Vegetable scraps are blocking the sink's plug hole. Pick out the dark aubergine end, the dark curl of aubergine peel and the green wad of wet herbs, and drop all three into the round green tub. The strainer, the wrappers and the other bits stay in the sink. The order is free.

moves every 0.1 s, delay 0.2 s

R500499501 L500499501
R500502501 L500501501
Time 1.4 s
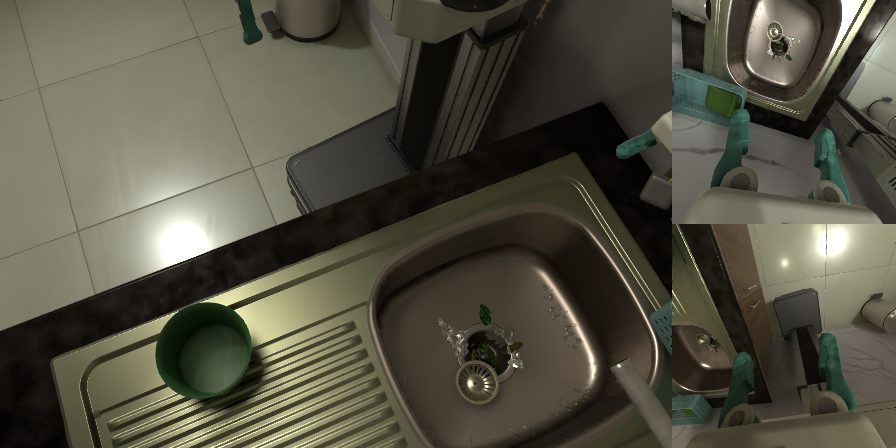C567 R469652389500600500451500587072e487551448 L585637320500600500451500587072e552547381

R500508501e500508500 L500507502e500508500
R500515502e500516500 L500515502e500517500
R500522502e500523500 L499523501e500523499
R499527501e499525497 L499527501e501524497
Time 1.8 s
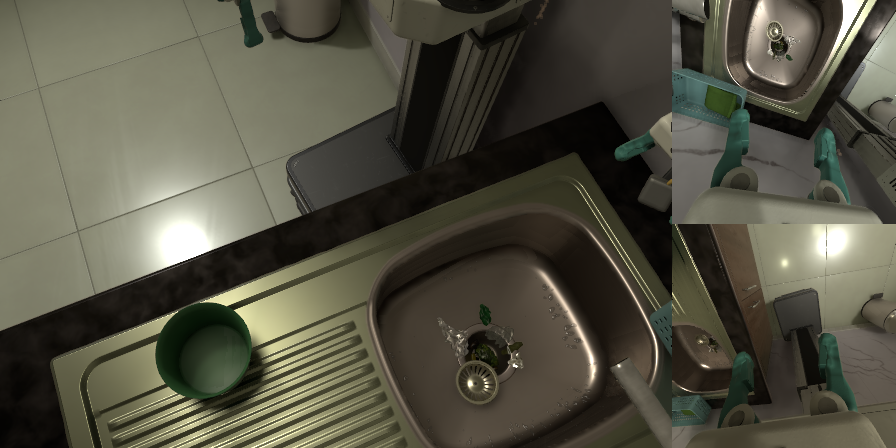C567 R469655389500600500451500587072e487552448 L585639320500600500451500587072e552548381

R499528501e499525497 L500527501e501524497
R500525501e500524499 L500524501e501524499
R500522501e500523500 L500522501e500523500
R500521502e500522501 L500521502e500523501
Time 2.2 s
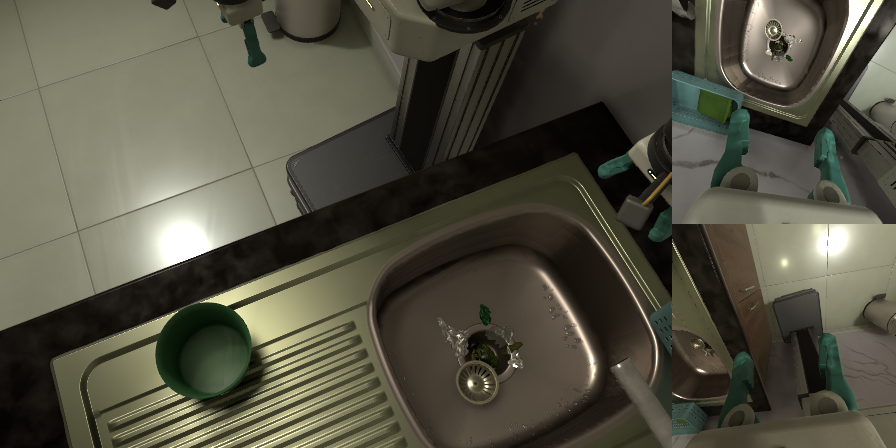C567 R469665389500600500451500587072e487562447 L585649320500600500451500587072e552557380

R500522502e500523500 L500521502e500523500
R500522501e500523500 L500521501e500523500
R500521501e500523500 L500521501e500523500
R500516501e502521503 L500517501e499522502
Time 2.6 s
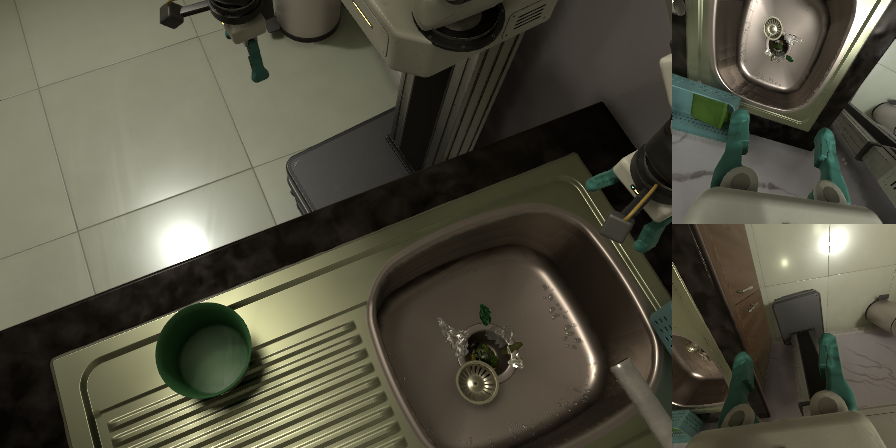C567 R469674389500600500451500587072e487571447 L585658320500600500451500587072e552566380

R500509501e502515503 L500509501e499516503
hold
hold
hold
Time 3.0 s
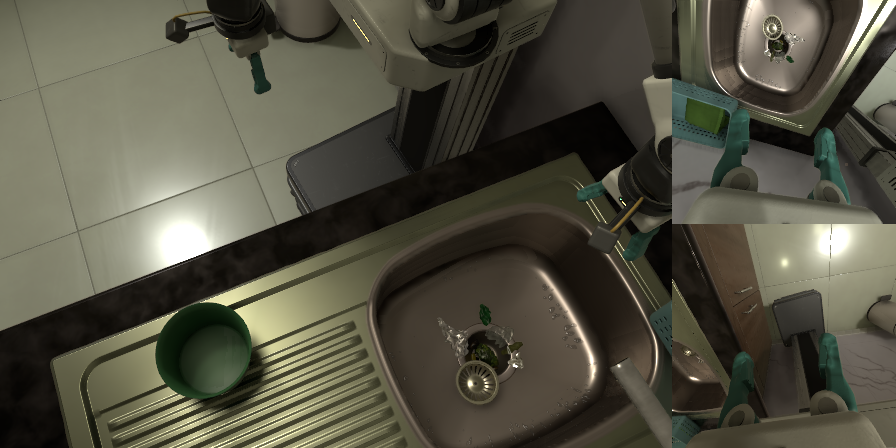C567 R469680389500600500451500587072e488579448 L585664320500600500451500587072e552574381

hold
hold
L499503501500496500500
L497508501500492500500
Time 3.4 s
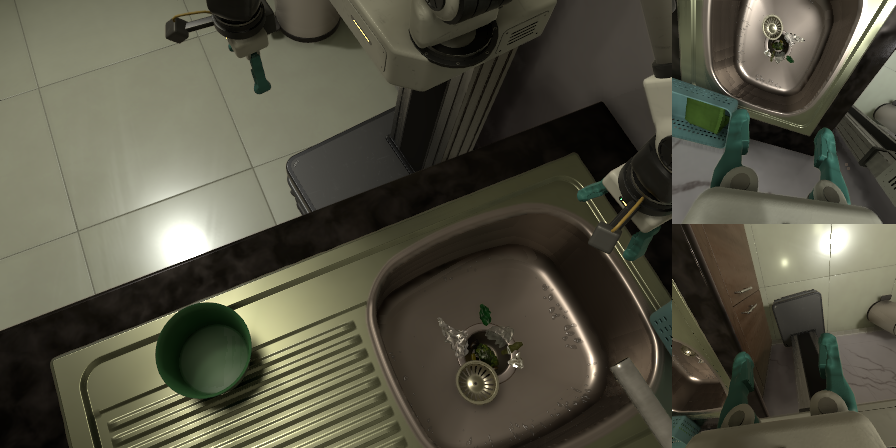C567 R469680389500600500451500587072e487579448 L585664320500600500451500587072e552574381

L496513499500487500500
L495517498500483500500
L495519498499481500500
L495520498500480500500
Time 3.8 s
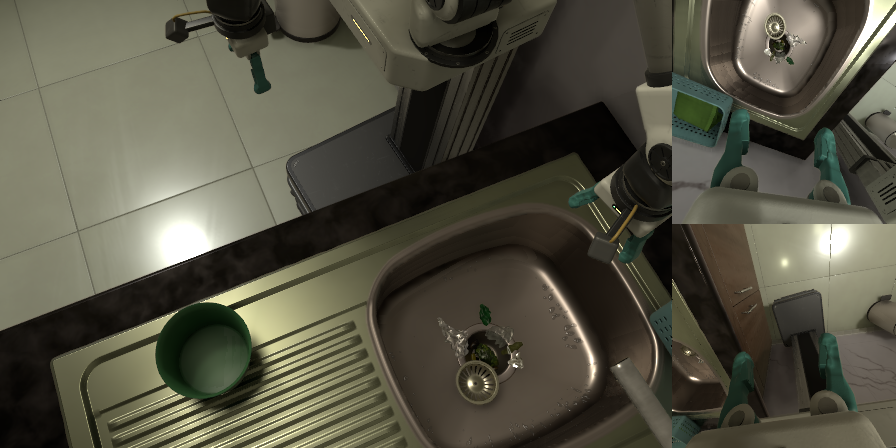C567 R469680389500600500451500587072e487579448 L584668319500600500441500580072e552575380

L495519498500480500500
L495520498500480500500
L495520498499480500500
L495520498499480500500
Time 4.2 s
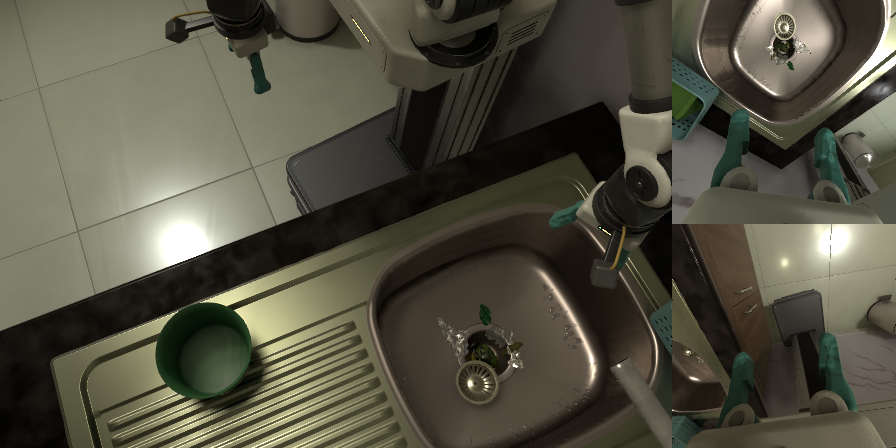C567 R469680389500600500451500587072e487579448 L582676318500600500421500561072e553576375

L494519498500480500500
L494519498500480500500
L494519498500480500500
L495520498500480500500
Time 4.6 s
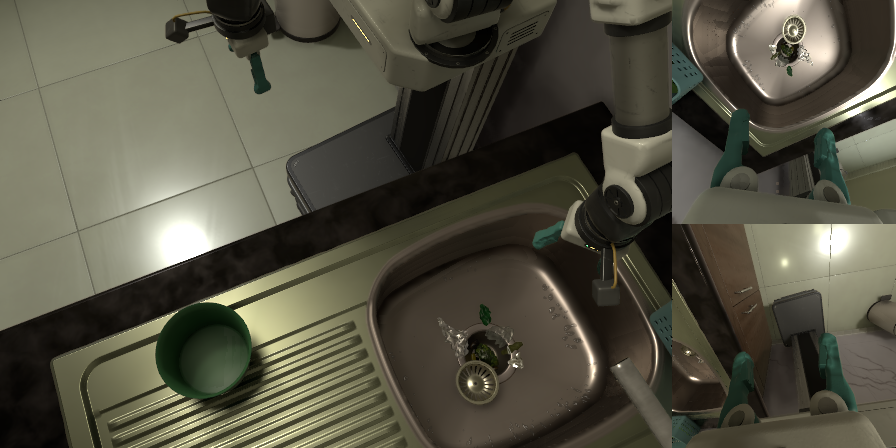C567 R469680389500600500451500587072e487579448 L580684317500600500407500538072e554579370

L495520498500480500500
L495520498499480499500
L495519498499480499500
L495519499500480500500
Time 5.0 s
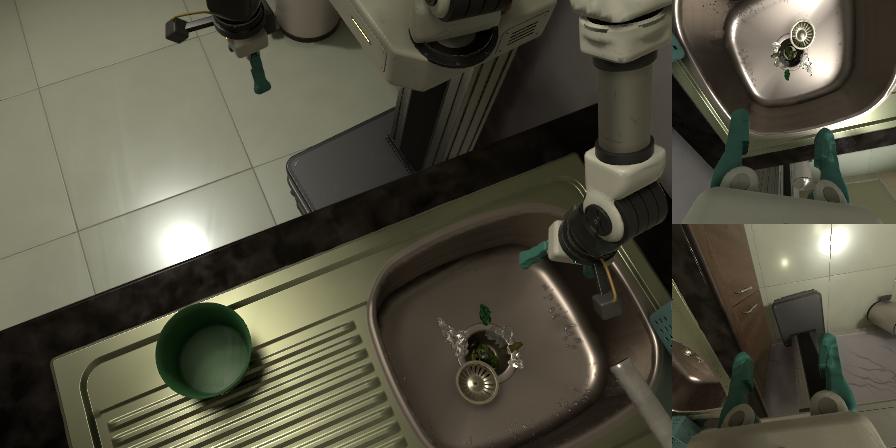C567 R469680389500600500451500587072e487579448 L578692316500600501401500511072e554582363

L495519498500480500500
L495520498500481500500
R500500501 L495520498499481500500
L496520498499480500500
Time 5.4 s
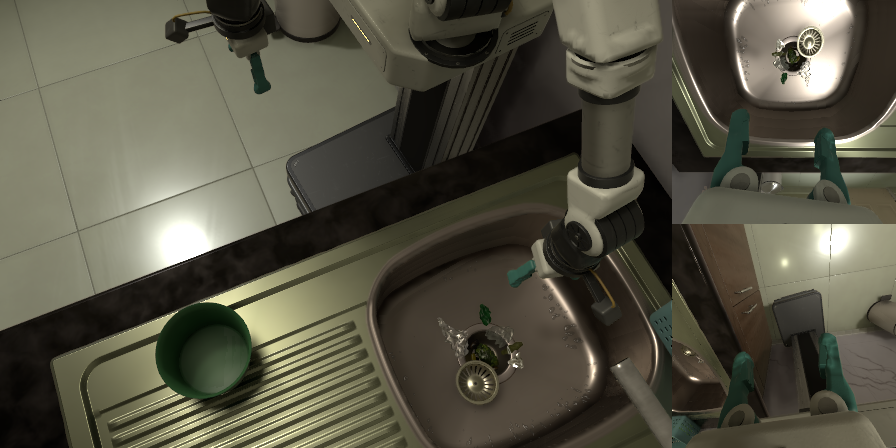C567 R469680389500600500451500587072e487579448 L576701314500600501401500483072e553586357

L496519498499480500500
L496519498500480500500
L496519498500480500500
L496520498500480500500
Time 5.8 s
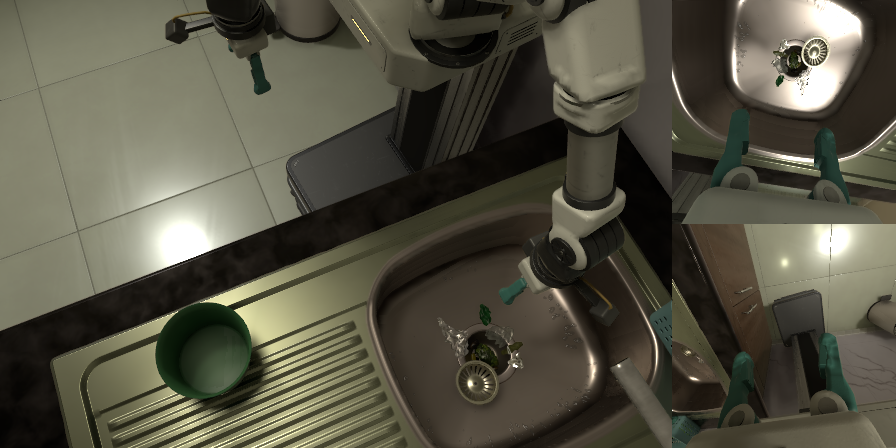C567 R469680389500600500451500587072e487579448 L574709313500600500409500458072e553590351

L496520498499480500500
L496521497499481500500
L495528496500485500500
L494536495500489500500
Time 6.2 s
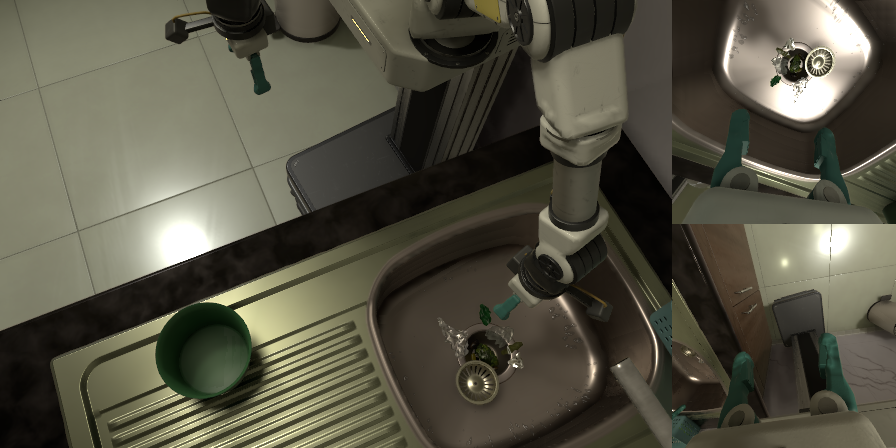C567 R469680389500600500451500587072e487579448 L572717312500600500425500434072e551596345

L494546493
L494552492
L494555492
L495552493
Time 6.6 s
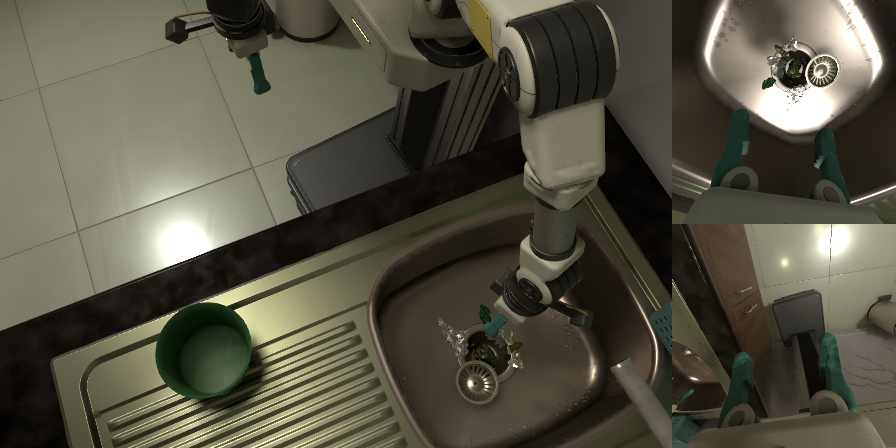C567 R469680389500600500451500587072e487579448 L570733309500600501434501425072e552607338

L497541494
L498528496
L499514498
hold
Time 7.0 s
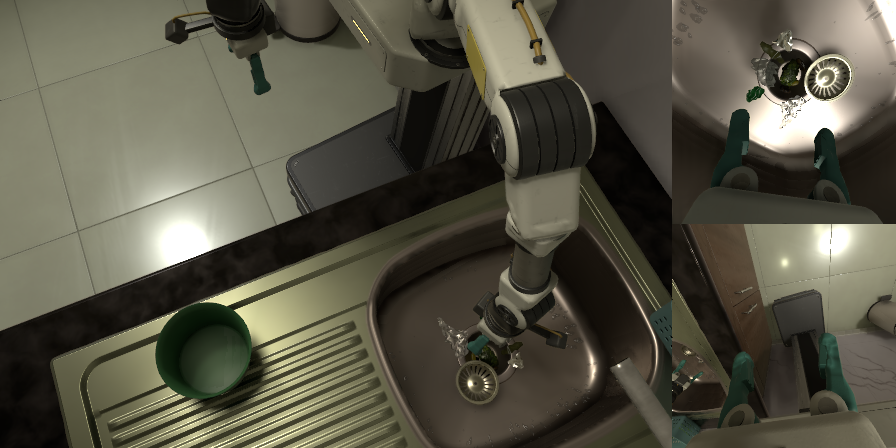C567 R469680389500600500451500587072e487579448 L568752306500600501434501425072e553626331

hold
hold
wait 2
L501498502
hold
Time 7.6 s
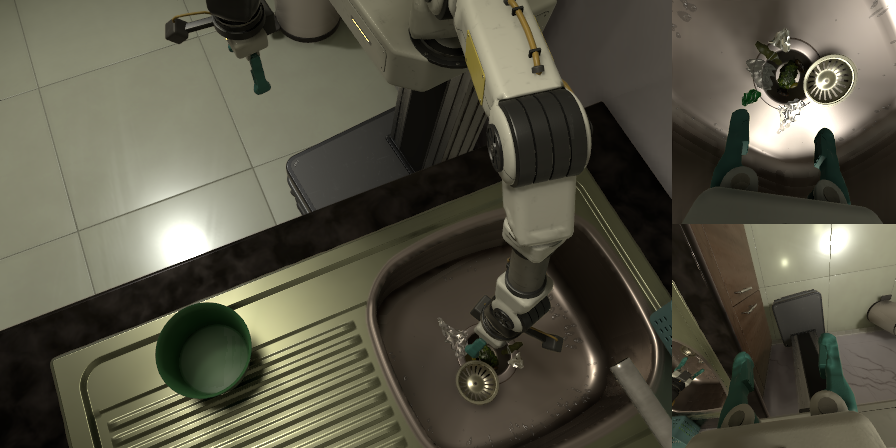C567 R469680389500600500451500587072e487579448 L568755305500600500434500425072e554630330

hold
hold
L505509501500500500460
L512522502500501500460
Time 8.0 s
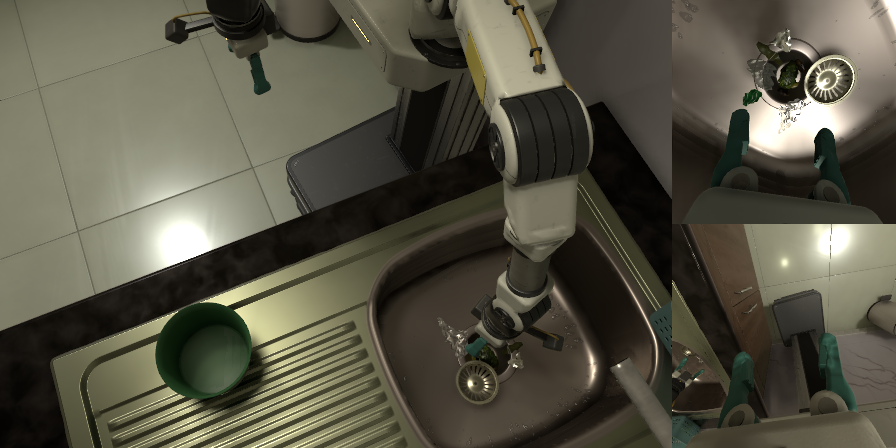C567 R469680389500600500451500587072e487579448 L568754306500600500434500425072e554629331

L518534503500501500460
L520539503
L517535503499501500471
L512528503
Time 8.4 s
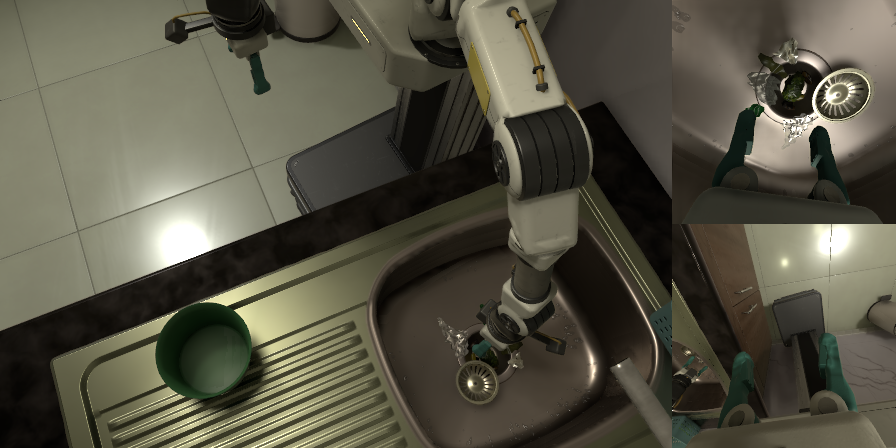C567 R469680389500600500451500587072e487579448 L573764306500600501433501426048e557637330

L506519502
L503513501
L503507503
L504503505
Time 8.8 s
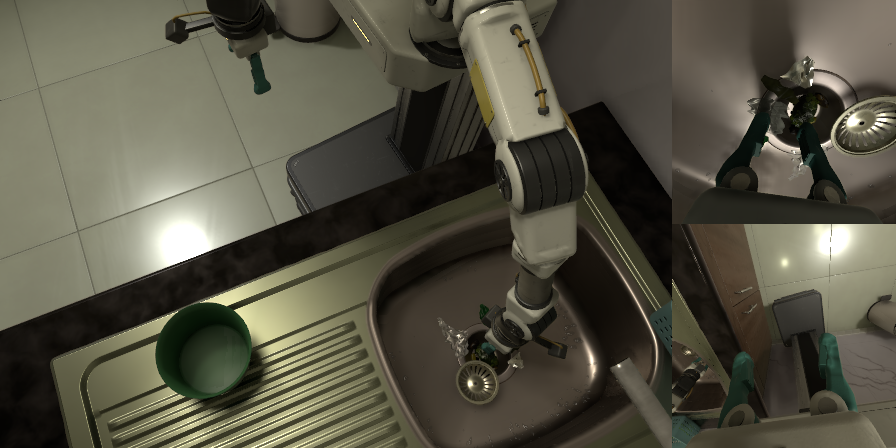C567 R469680389500600500451500587072e487579448 L577775306500600500432500426031e561650332

L506500508
L507499508
L505499506
hold
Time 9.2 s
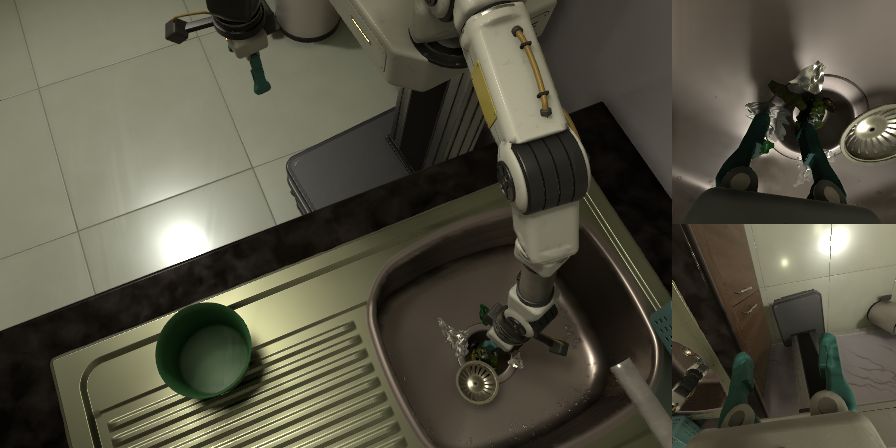C567 R469680389500600500451500587072e487579448 L579776308500600500432500426031e562651333

hold
hold
L497496497
L495493494
L492494489
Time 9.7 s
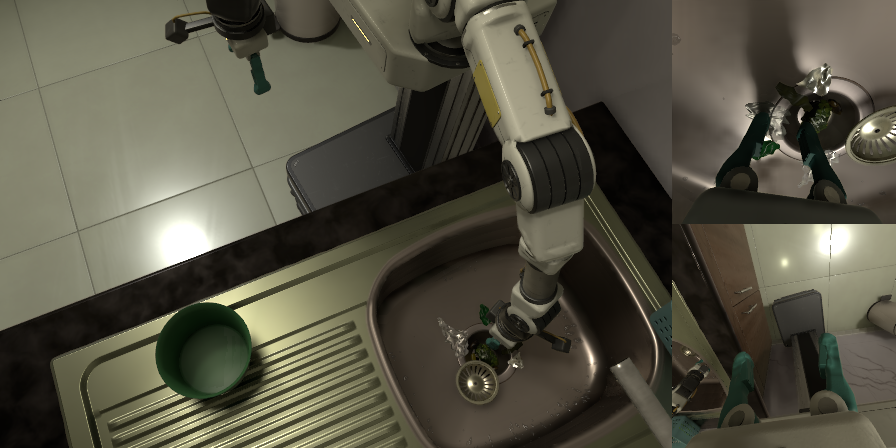C567 R469680389500600500451500587072e487579448 L580776309500600500432500426031e564651333

L489497486
L488500484
L488502484
L493507490
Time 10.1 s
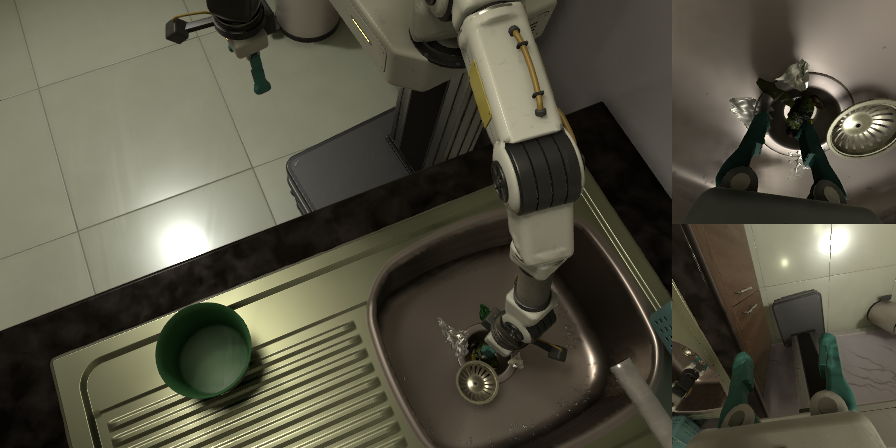C567 R469680389500600500451500587072e487579448 L576775304500600500432500426031e560651332

L497512497500500500494
L499513500
L500512501
L500509501
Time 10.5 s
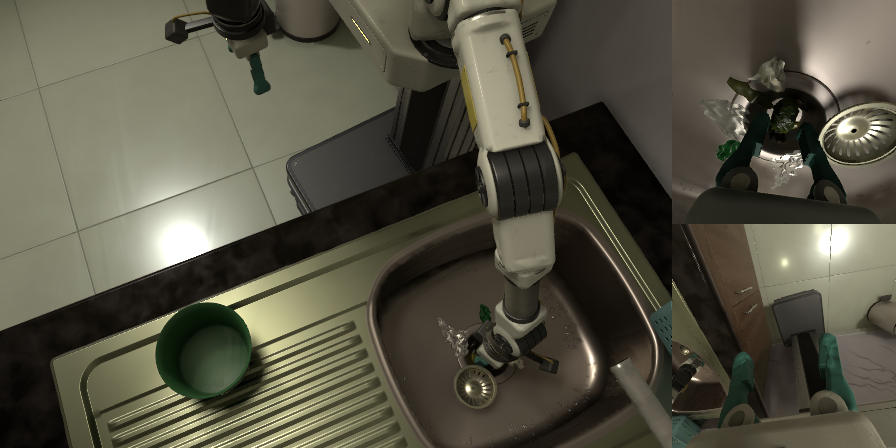C567 R469680389500600500451500587072e487579448 L574778301500600500433500426031e556656332

L500506501
L500502500
hold
hold
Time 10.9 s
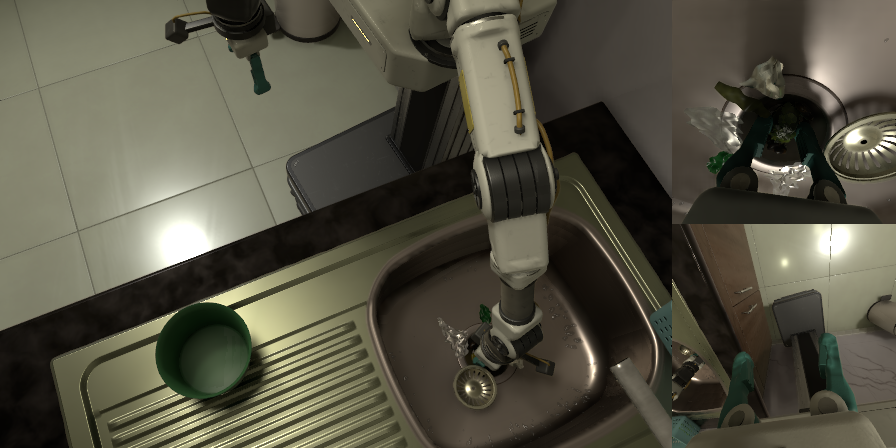C567 R469680389500600500451500587072e487579448 L574782301500600500432500426025e556660333

hold
hold
L500499501500500500490
hold
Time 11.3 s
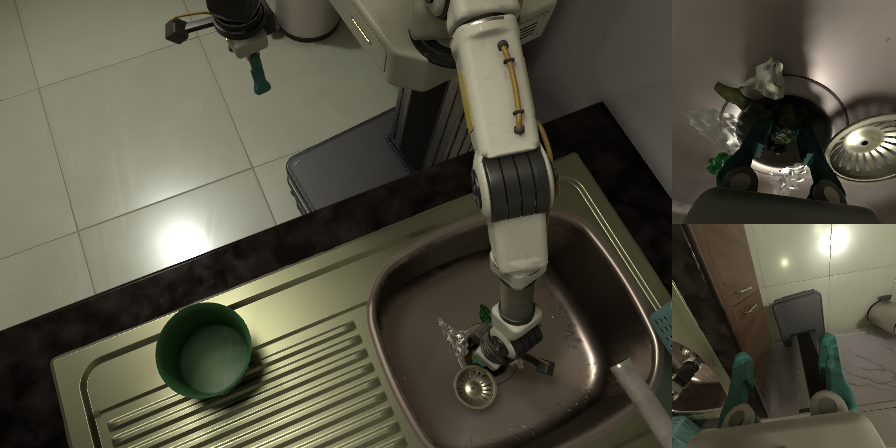C567 R469680389500600500451500587072e487579448 L574782301500600500432500426025e556661333

hold
hold
L500499501500500500495
hold
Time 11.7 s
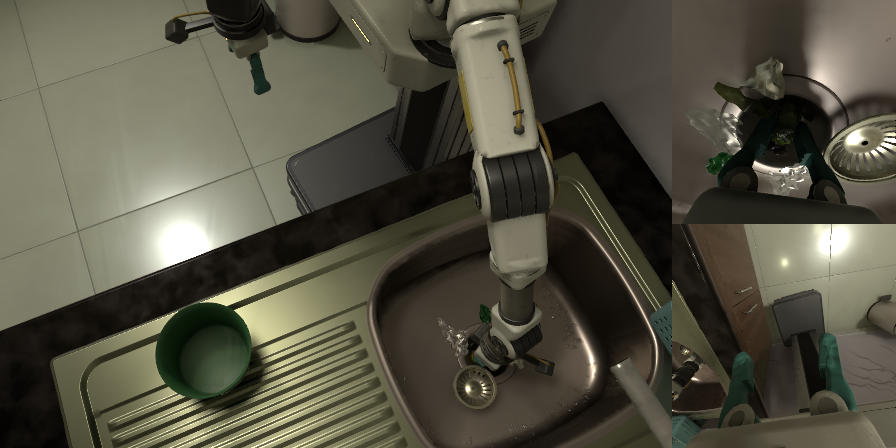C567 R469680389500600500451500587072e487579448 L574782301500600500432500426017e556661333

hold
hold
hold
hold
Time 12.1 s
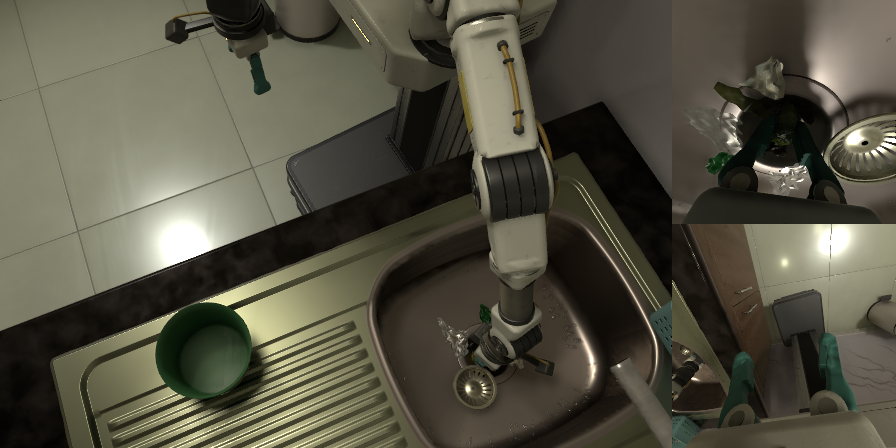C567 R469680389500600500451500587072e487579448 L574782301500600501432500426014e556661333

L501491501
L501483501
L500478501
L499477501
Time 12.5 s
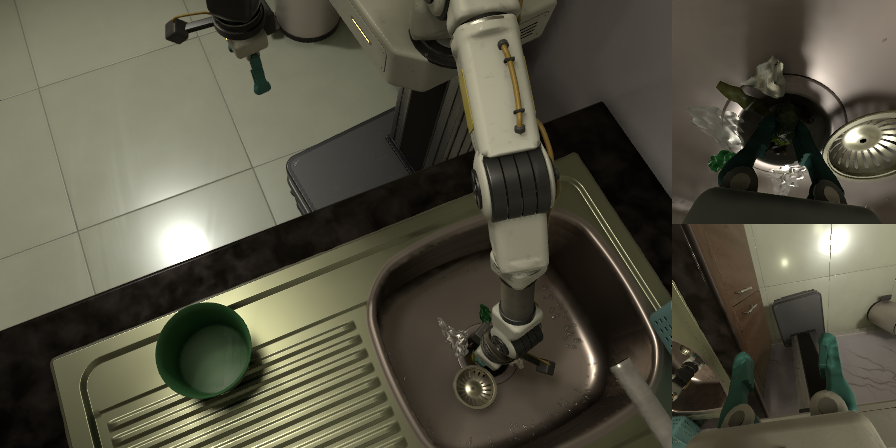C567 R469680389500600500451500587072e487579448 L574780301500600500432500426014e556660333

L500478501
L500482501
L500489501
L500495501
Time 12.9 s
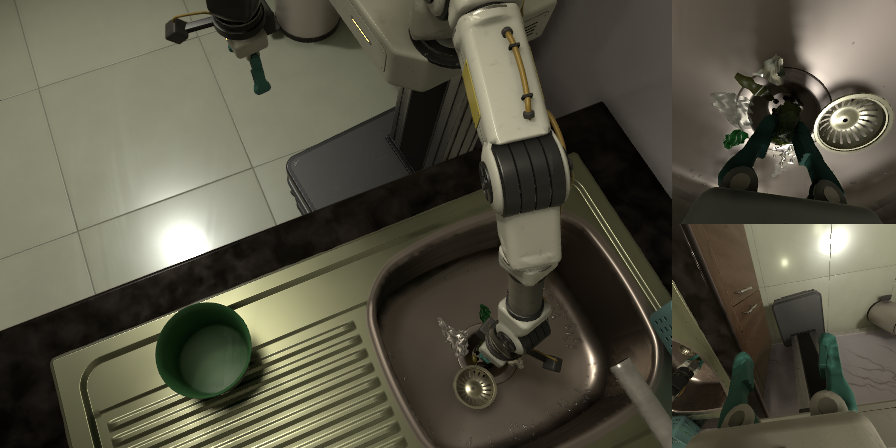C567 R469680389500600500451500587072e487579448 L574772301500600500432500426014e556650331

hold
hold
L500499501
hold
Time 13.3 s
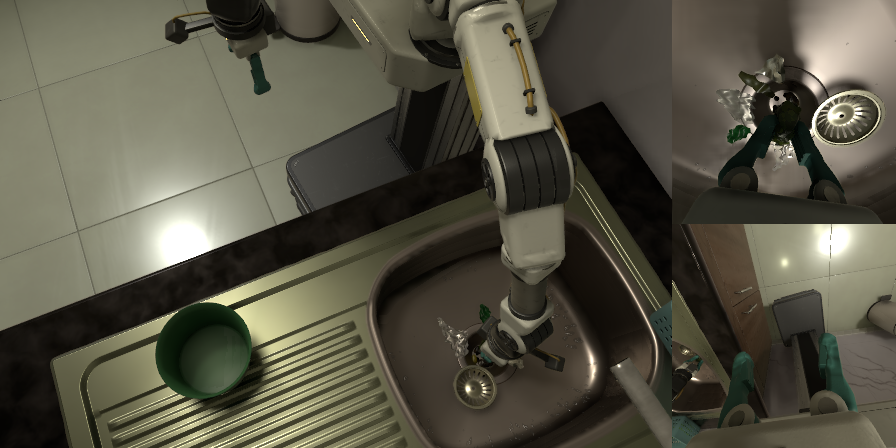C567 R469680389500600500451500587072e487579448 L574770301500600500432500426013e556648331

L499491502499502500500
L497480503498504499500
L495465505496507498500
L493453507495509498500
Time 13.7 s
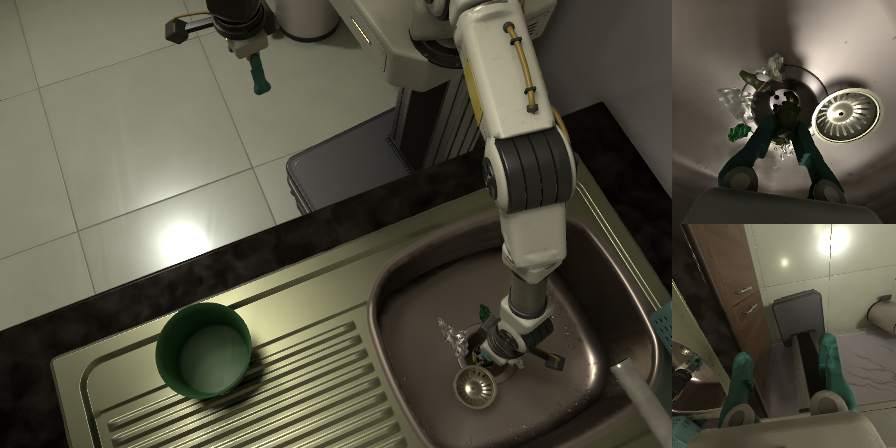C567 R469680389500600500451500587072e487579448 L574768301500600500431500427013e557647331

L492444508495511498500
L491441508495512498500
L490441507495512498500
L488442507495512498500
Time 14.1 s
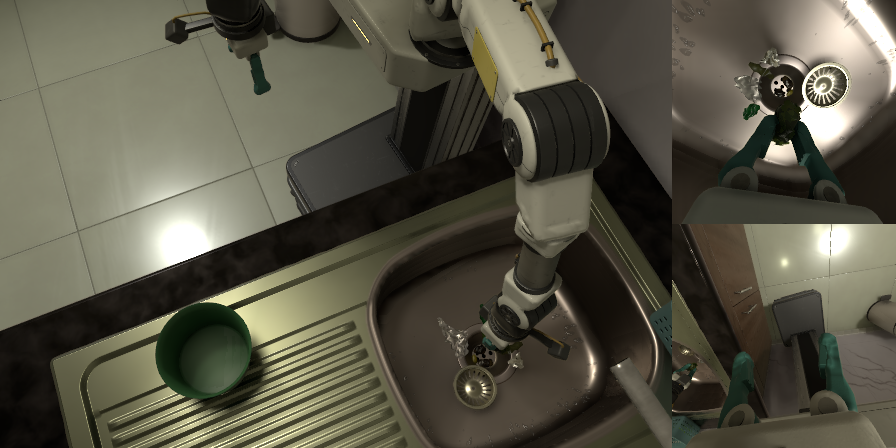C567 R469680389500600500451500587072e487579448 L571750303503600493423497437013e557628331

L483443505495513498500
L478445504495513498500
L472447502495512498500
L466451500495512499500
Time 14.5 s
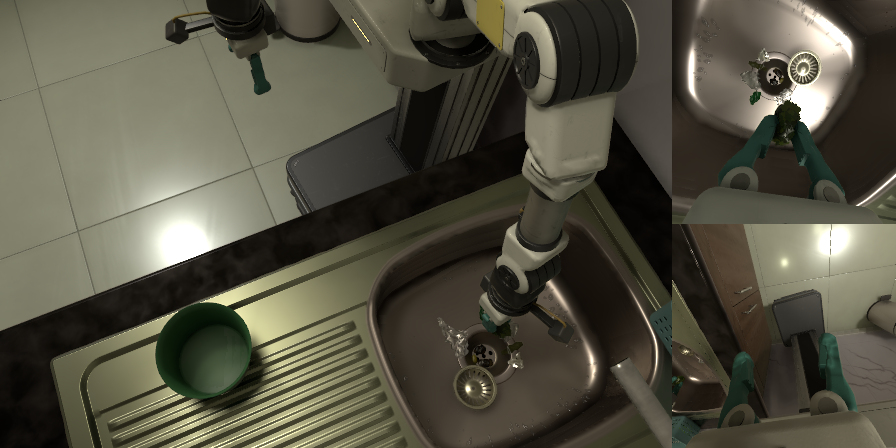C567 R469680389500600500451500587072e487579448 L565728305504599485413496451013e555606339

L460456498495512500500
L455460496495512501500
L451466494496511501500
L447472493497511501500
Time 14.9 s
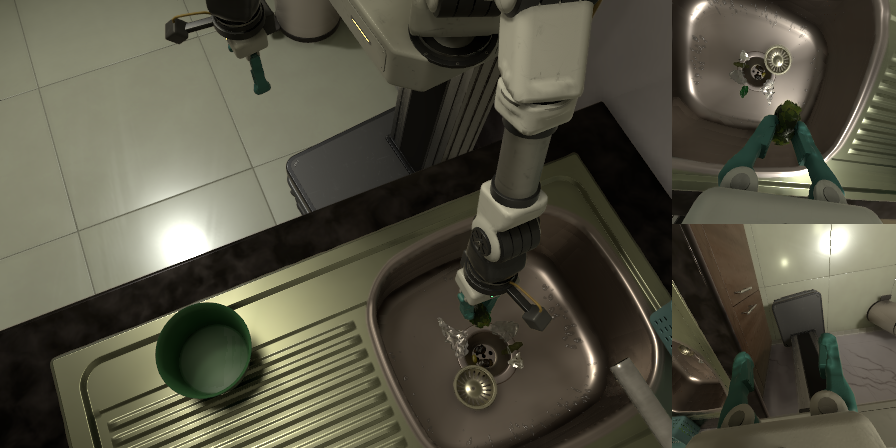C567 R469680389500600500451500587072e487579448 L551709305502597477406494466013e546590351

L444479491498510501500
L442485491499509502500
L442491491500507502500
L441495490500507502500
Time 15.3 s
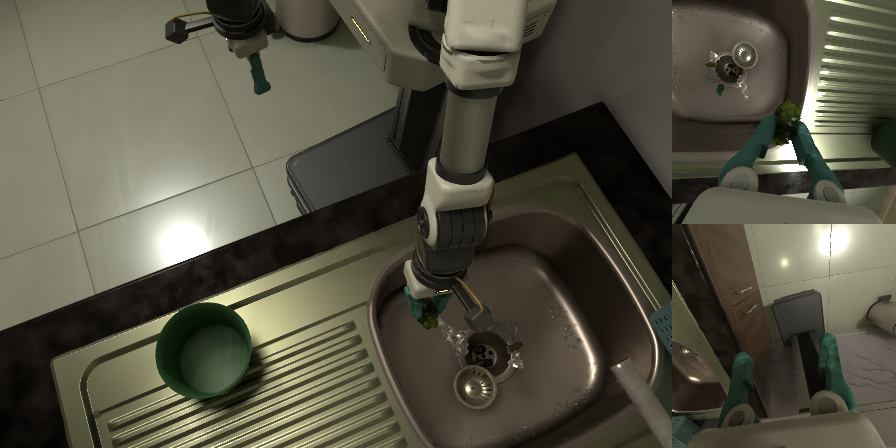C567 R469680389500600500451500587072e487579448 L531699302497596473402492480013e535584359

L442497490500507502500
L442498490500507502500
L442498490500507502500
L442499490500507502500
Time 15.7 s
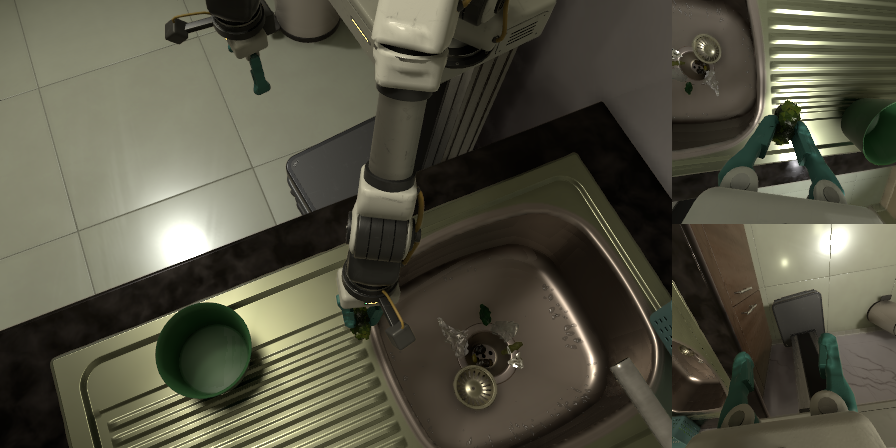C567 R469680389500600500451500587072e487579448 L507698298493596474401489489013e524587360

L442499490501507503500
L442499491501507503500
L444501491500506502500
L446505491500506502500
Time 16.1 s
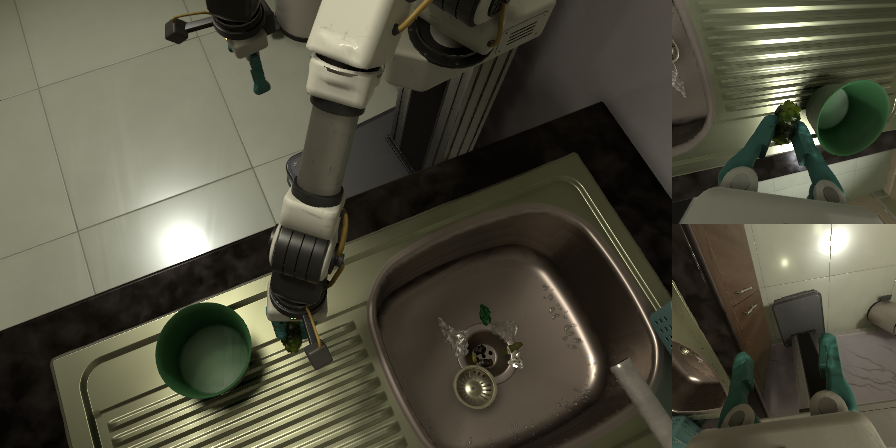C567 R469680389500600500451500587072e488579448 L484698294488596477401487498013e514593359

L453511493500506501500
L464516495501506500500
L473522497502506499500
L478526498502506498500
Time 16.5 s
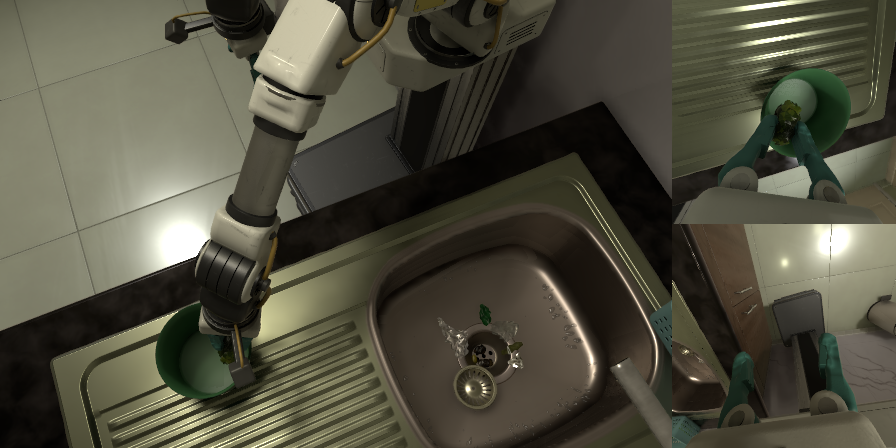C567 R469680389500600500451500587072e488579448 L464701290485597479401486506013e505602356

L482527499502505498500
L486524500502505498500
L492516500
hold
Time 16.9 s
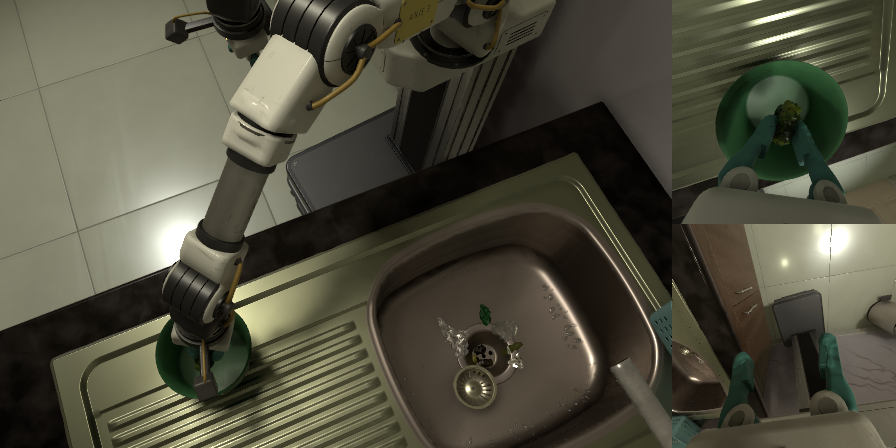C567 R469680389500600500451500587072e488579448 L455711289487598483401489513013e499615352

hold
hold
hold
L500499501500500500522
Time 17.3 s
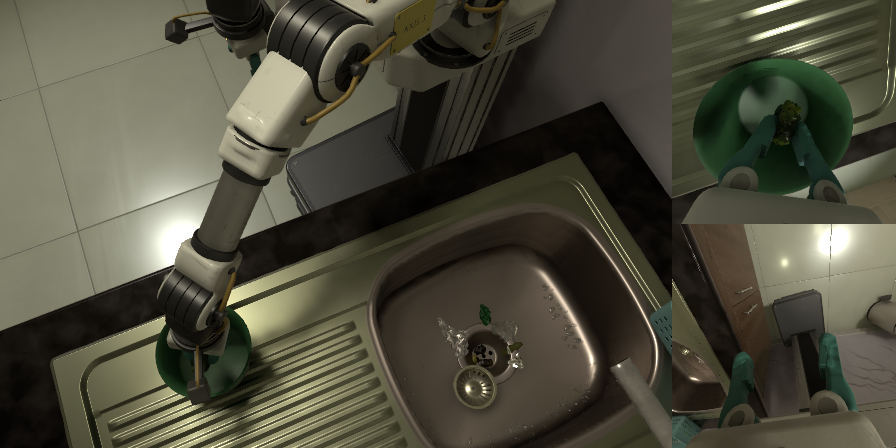C567 R469680389500600500451500587072e488579448 L453714289487598484402489515013e498620351

hold
hold
hold
hold
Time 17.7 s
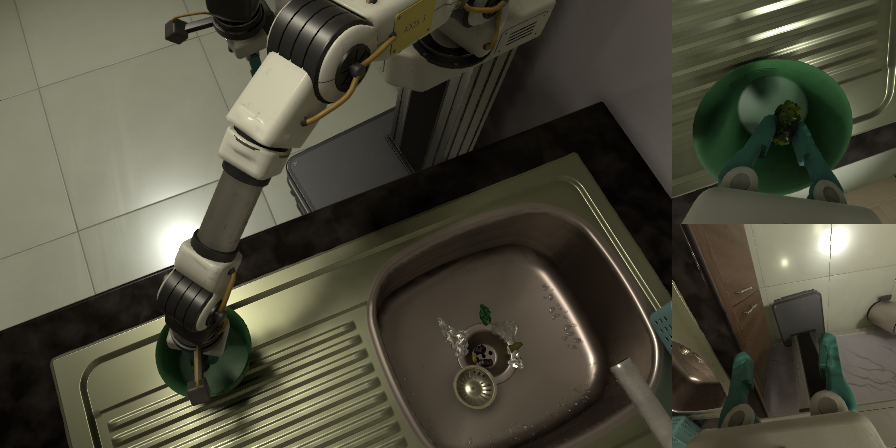C567 R469680389500600500451500587072e488579448 L453714289487598484402489515014e498620351

hold
hold
hold
hold
